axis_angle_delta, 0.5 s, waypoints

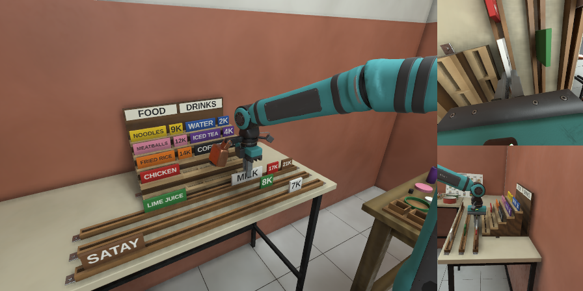R 550 237 35, 0 0 -100, -95 -30 0, 7. Base. Camera -137 458 463, 91 -15 -40, -17 -99 -2

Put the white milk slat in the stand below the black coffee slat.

position: 0.8 1.1 2.8; rotation: -0.70 0.34 -0.63 0.6; gripper: 0.0
base: 0.0 0.0 0.0
